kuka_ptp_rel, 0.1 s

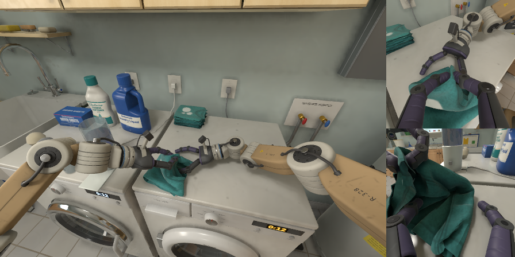R joints 74 13 -126 40 34 46 -168, 544 -14 24, 12 95 -28, 99 -15 -8, 103, tips 0 -60 146, 0 59 147. L joints 53 20 -39 97 -63 -22 155, 491 -1 101, 38 -77 -52, -90 -44 0, 1, tips 0 10 144, 0 -7 144. Torso joints 455. Base. Head -9 36. Camera 113 -13 491, 80 -12 -59, -15 -99 0

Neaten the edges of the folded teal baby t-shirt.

R: GRIP(103.5)
L: PTP_REL {A1 -0.50, A2 0.45, A3 0.15, A4 0.55, A5 0.06, A6 0.10, A7 -0.07}
L: GRIP(0.0)
